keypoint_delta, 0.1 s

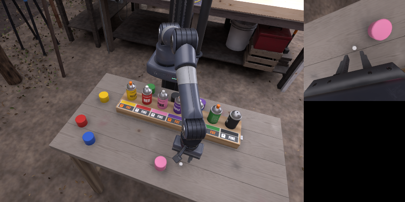R 149 766 352, 0 100 1, -93 -1 37, 36. Base. Camera 820, 1 75 66, 100 -2 0

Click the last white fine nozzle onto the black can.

R492515490500501500500501500 B500500500
